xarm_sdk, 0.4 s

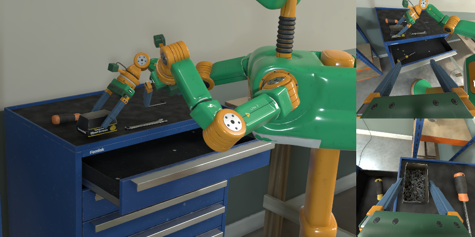R 576 -193 1016, 52 41 -75, 67 -74 6, 71. L 359 83 1187, 15 -75 -64, -86 -42 28, 80. Camera 254 1531 1613, 4 -95 -32, -100 -6 5
right.set_servo_cartesian([575.8, -193.0, 1016.3, 175.8, -41.5, 44.8])
right.set_gripper_position(756)
left.set_servo_cartesian([358.5, 82.8, 1186.8, 156.2, -45.4, -46.9])
left.set_gripper_position(850)

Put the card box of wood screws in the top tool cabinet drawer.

right.set_servo_cartesian([517.7, -247.2, 1049.6, 176.1, -42.2, 39.5])
right.set_gripper_position(706)
left.set_servo_cartesian([356.2, 82.9, 1187.4, 156.3, -45.5, -47.0])
